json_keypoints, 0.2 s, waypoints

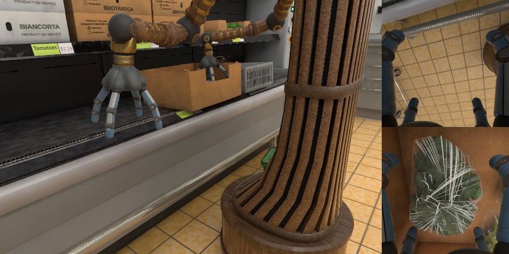R 651 -276 753, -8 -3 -100, 68 73 -7, 195, tips 0 -118 173, 114 0 175, 0 114 175, -114 0 175. L 294 624 799, 6 5 -100, 51 -86 -1, 195, tips 0 110 179, 110 0 179, 0 -110 179, -110 0 179. Camera -405 1072 1052, 64 -69 -33, -74 -67 -3
{"right": {"points": [660.4, -272.8, 873.0, 577.6, -354.7, 761.5, 723.4, -197.0, 745.4], "thumb": [0.0, -117.9, 173.0], "index": [113.9, -0.2, 174.9], "middle": [-0.3, 114.0, 174.9], "ring": [-114.2, 0.0, 175.1]}, "left": {"points": [286.7, 617.8, 918.1, 349.2, 531.5, 797.1, 238.9, 716.5, 800.0], "thumb": [0.0, 109.8, 178.8], "index": [109.8, 0.0, 178.8], "middle": [0.0, -109.9, 178.8], "ring": [-109.8, 0.0, 178.8]}}

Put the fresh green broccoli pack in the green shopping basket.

{"right": {"points": [658.3, -274.1, 853.2, 576.4, -355.7, 740.9, 722.3, -197.9, 726.3], "thumb": [0.0, -121.6, 171.8], "index": [121.4, -0.2, 171.8], "middle": [-0.3, 121.5, 171.8], "ring": [-121.7, 0.0, 172.0]}, "left": {"points": [286.6, 617.5, 918.3, 349.1, 531.4, 797.1, 238.8, 716.4, 800.2]}}
